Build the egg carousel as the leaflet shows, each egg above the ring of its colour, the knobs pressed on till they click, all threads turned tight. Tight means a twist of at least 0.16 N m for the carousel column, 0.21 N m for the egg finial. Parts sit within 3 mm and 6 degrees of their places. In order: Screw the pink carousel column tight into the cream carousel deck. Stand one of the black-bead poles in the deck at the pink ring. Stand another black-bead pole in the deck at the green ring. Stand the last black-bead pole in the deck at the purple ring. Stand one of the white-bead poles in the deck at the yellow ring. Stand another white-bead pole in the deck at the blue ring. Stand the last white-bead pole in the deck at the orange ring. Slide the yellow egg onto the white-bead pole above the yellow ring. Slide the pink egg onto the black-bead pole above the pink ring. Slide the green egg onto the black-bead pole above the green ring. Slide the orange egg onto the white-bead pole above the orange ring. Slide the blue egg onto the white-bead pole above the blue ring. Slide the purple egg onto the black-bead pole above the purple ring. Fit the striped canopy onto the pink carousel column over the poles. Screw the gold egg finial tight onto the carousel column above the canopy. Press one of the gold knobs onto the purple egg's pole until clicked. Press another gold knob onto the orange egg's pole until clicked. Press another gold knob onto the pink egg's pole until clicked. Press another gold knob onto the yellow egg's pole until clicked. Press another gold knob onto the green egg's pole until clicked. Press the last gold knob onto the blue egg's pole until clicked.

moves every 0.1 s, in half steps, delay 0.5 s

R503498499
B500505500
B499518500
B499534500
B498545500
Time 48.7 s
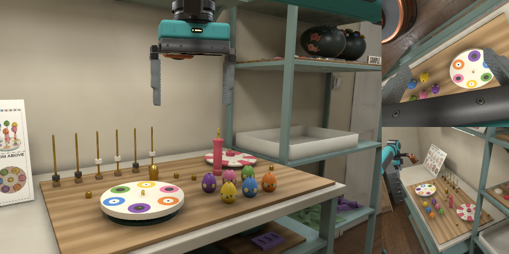C509 R500509372500600500403500478110

B498546500
R504496497 B498536500
B499519500
hold
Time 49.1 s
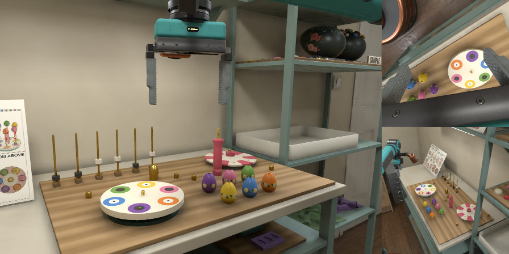C509 R497509371500600500403500478110

hold
hold
hold
hold
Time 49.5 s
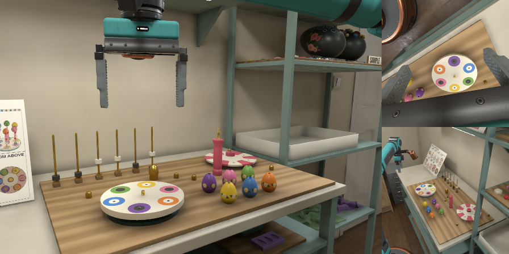C509 R479509366501600500403500478110

hold
hold
R510500516500494500500
R521504538500486500500
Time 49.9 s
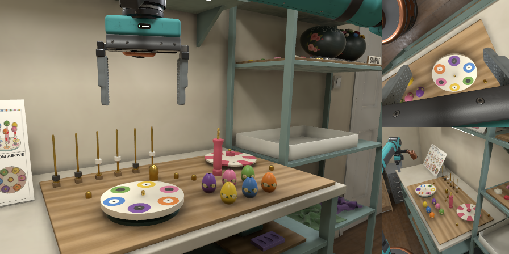C509 R480509366500600500403500478110

R537510574500474500500
R551514604500462500500
R561520629500454500500
R566522641502448501500
R570522645502448501500
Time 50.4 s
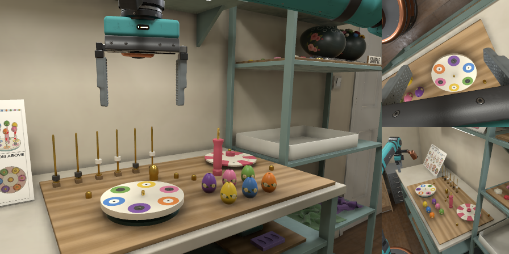C509 R480509367500600500403500476110

R571522648502446501500
R571522648502446501500
R571522648502446501500
R571522648502446501500
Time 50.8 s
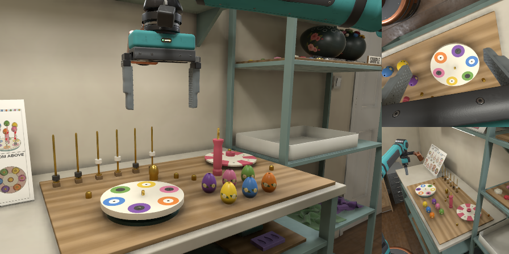C509 R488512384500600499410500457110

R573522649502446501500
R572522650502446501500
R570522649503446499500
R570522649503446499500
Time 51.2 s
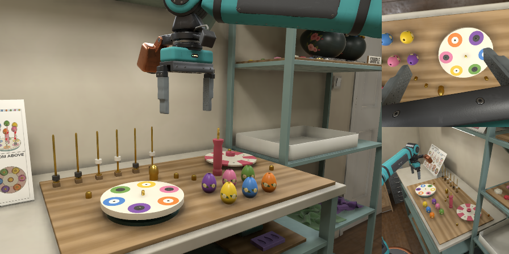C509 R499516408500600499427499432110

R570522649503446499500
R572522650502448501500
R570522649502448501500
R570520645502448501500
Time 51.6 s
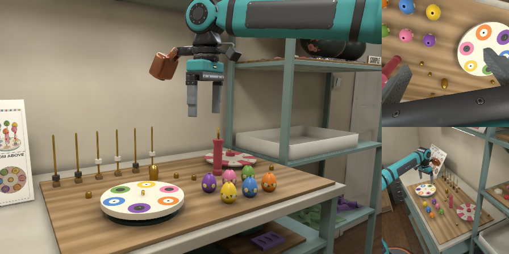C509 R510520432500600499451499413110

R566520636503450499500
R555516613501460498500
R540512585501470498500
R524506550501482498500
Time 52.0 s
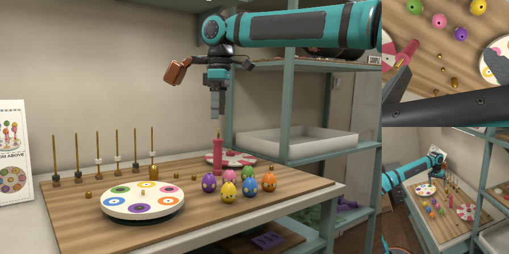C509 R522524459499600499482499402110

hold
hold
hold
hold
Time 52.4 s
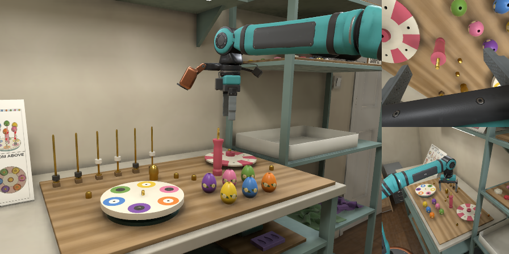C509 R530527477500600499505499400110

hold
hold
R504496497
hold
hold
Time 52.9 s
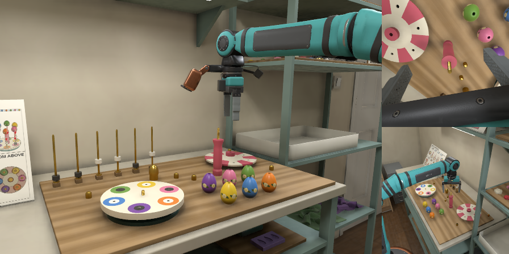C509 R532528482500600500510500401110

R493502496500500500466
R478510495
R461530494
R449550495500500500478
R453574495
R465590494
R482596495
R495594497
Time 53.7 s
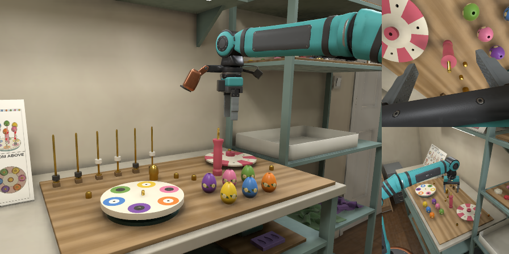C509 R530529481500600500510500401076

R501578498
R501558498
R501532498
R501514498
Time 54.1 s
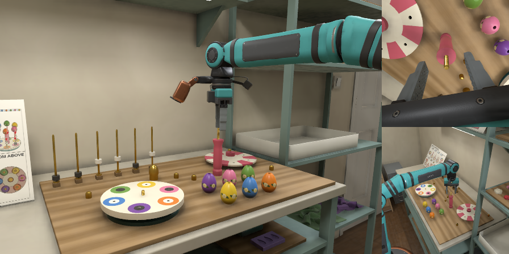C509 R523539481501600499510499401056

hold
R503498499502500501472
hold
hold
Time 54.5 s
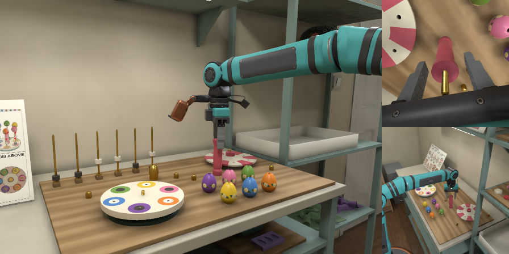C509 R522553481501600500510499401056

hold
hold
hold
R504498497499500502490
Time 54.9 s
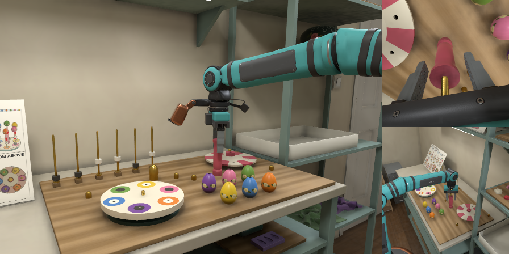C509 R522555481501600500510500401054

R502494496
R499478493500498500500
R492458485500492500500
R470442458500474500500
R446438426500454500500
R421446395500436500500
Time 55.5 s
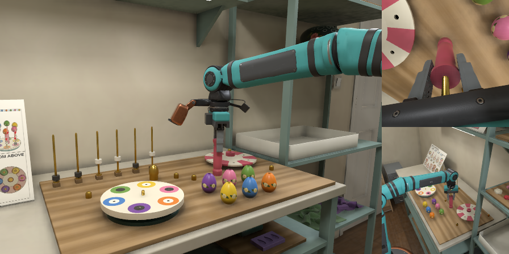C509 R522555481500600500510500401035

R407460377500426500500
R400470369497422501500
R397476366497420501500
R397476366497418501500
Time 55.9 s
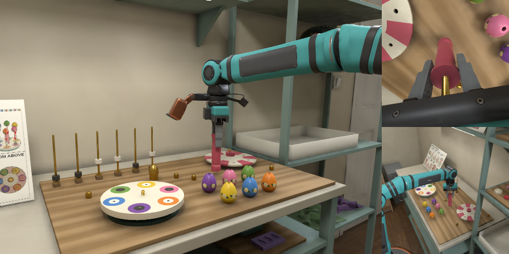C509 R518548476500600500522500402035

R396478365497418501500
R396478365497416501500
R396478365499418502500
R398484368499420502500
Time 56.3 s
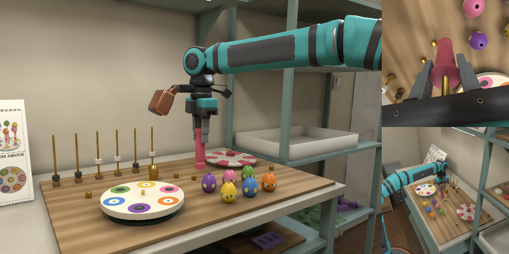C509 R503542456500600500560500420035

R405490376499426502500
R428508403498440499500
R451522433498460499500
R476522463498478499500
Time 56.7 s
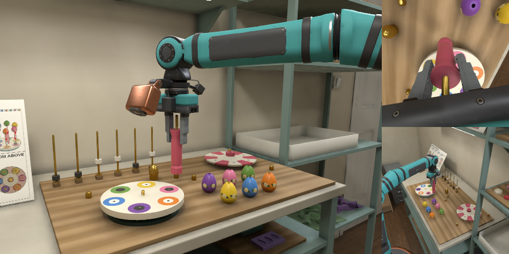C509 R488540437501600500587500450035

R490514484
hold
hold
hold
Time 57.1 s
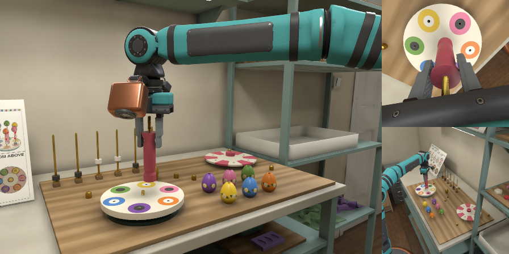C509 R473539418501600500599500487035

R501498498
R500500500
R500502500
R500504500
R501506498
R503508499
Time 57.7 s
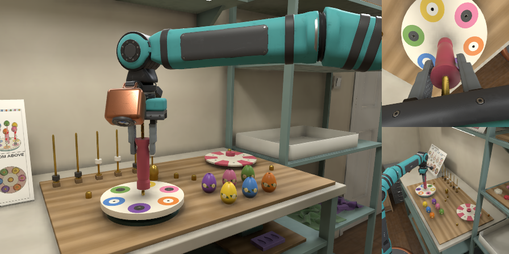C509 R471542415501600499600499494035

R503510499
R503510499
R503508499
R503508499
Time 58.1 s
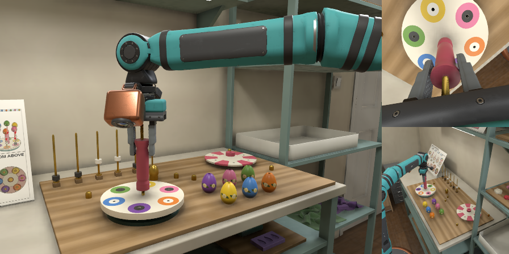C509 R471543416501600499600499493035

R503506499
R503496499
hold
hold
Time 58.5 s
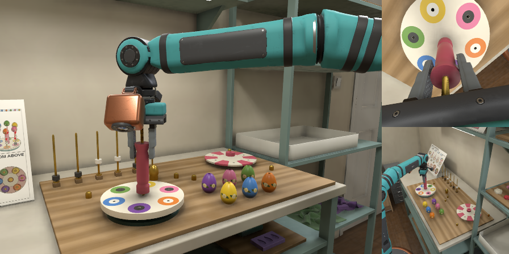C509 R471545416501600500600499493035

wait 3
R502496501500544500508
R502496501500586500500
R502496501500624500500
R502496501500636500500
R502496501502640501500
